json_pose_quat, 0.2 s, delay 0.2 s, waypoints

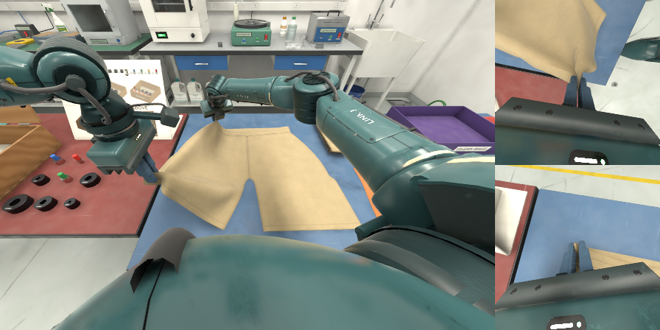R 730 -132 72, 57 2 -82, 6 -100 1, 8. L 384 83 187, 0 -1 -100, -93 37 -1, 5. Base. Head -22 49. Camera 102 -29 472, 61 -24 -75, -37 -93 0
{"right": {"position": [0.730, -0.132, 0.072], "rotation": [0.002, -0.954, -0.030, -0.298], "gripper": 0.008}, "left": {"position": [0.384, 0.083, 0.187], "rotation": [0.000, -0.563, 0.827, -0.003], "gripper": 0.005}, "base": [0.000, 0.000, 0.000], "head": [-0.380, 0.851]}

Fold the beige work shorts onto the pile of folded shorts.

{"right": {"position": [0.728, -0.138, 0.083], "rotation": [0.002, -0.954, -0.029, -0.298], "gripper": 0.006}, "left": {"position": [0.366, 0.041, 0.224], "rotation": [0.000, -0.560, 0.828, -0.002], "gripper": 0.000}}
